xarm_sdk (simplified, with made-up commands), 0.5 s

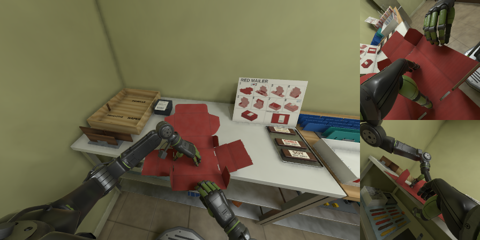R 294 -34 17, 55 52 -66, 49 43 75, 36, tips 15 21 124, 21 72 125, 4 72 125, -13 73 122, -28 75 109. L 426 44 19, 1 3 -100, 1 100 3, 96, tips 15 13 123, 21 -104 125, 4 -108 126, -13 -107 122, -28 -104 102. Base. Camera 103 16 580, 74 14 -66, 18 -98 0
right.set_servo_cartesian([293.7, -34.3, 16.6, 131.0, -0.9, 132.3])
right.set_gripper_position(321)
right.move_thumb(15.2, 21.1, 124.0)
right.move_index(20.8, 72.3, 125.3)
right.move_middle(3.9, 72.3, 125.3)
right.move_ring(-12.7, 73.3, 122.0)
right.move_little(-27.5, 75.2, 109.2)
left.set_servo_cartesian([425.6, 44.0, 18.9, 178.5, 0.6, 179.5])
left.set_gripper_position(850)
left.move_thumb(14.8, 12.5, 122.9)
left.move_index(20.7, -104.1, 124.8)
left.move_middle(4.5, -107.7, 125.7)
left.move_ring(-12.8, -106.5, 121.8)
left.move_little(-28.4, -104.0, 102.3)
base.move(0.0, 0.0, 0.0)

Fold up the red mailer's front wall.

right.set_servo_cartesian([299.8, -35.6, 16.2, 130.5, -0.6, 132.8])
right.set_gripper_position(324)
right.move_thumb(15.3, 20.8, 124.0)
right.move_index(20.8, 72.5, 125.3)
right.move_middle(3.9, 72.7, 125.6)
right.move_ring(-12.7, 73.1, 121.9)
right.move_little(-27.5, 75.0, 109.2)
left.set_servo_cartesian([426.2, 38.8, 25.4, 178.0, 0.4, 188.6])
left.move_thumb(14.8, 11.7, 123.4)
left.move_index(20.7, -106.0, 124.6)
left.move_middle(4.1, -106.4, 125.5)
left.move_ring(-12.8, -106.7, 121.7)
